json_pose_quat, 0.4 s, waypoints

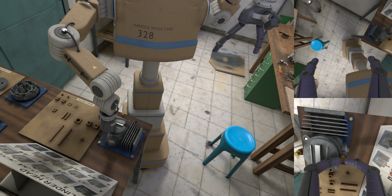R 438 -217 99, -4 1 -100, 92 -38 -4, 6, tips 0 -12 130, 0 11 131. L 345 221 485, 0 0 -100, 0 -100 0, 126, tips 0 75 146, 0 -74 147. Base. Camera 841 -165 790, -66 14 -74, 9 99 10
{"right": {"position": [0.438, -0.217, 0.099], "rotation": [0.012, -0.831, -0.556, 0.014], "gripper": 0.006, "thumb": [0.000, -0.012, 0.130], "index": [0.000, 0.011, 0.131]}, "left": {"position": [0.345, 0.221, 0.485], "rotation": [0.000, -1.000, 0.000, 0.001], "gripper": 0.126, "thumb": [0.000, 0.075, 0.146], "index": [0.000, -0.074, 0.147]}, "base": [0.000, 0.000, 0.000]}

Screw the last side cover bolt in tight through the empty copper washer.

{"right": {"position": [0.437, -0.217, 0.098], "rotation": [0.007, -0.562, -0.827, 0.017], "gripper": 0.013, "thumb": [0.000, -0.015, 0.130], "index": [0.000, 0.015, 0.131]}, "left": {"rotation": [0.001, -1.000, 0.000, 0.002]}}
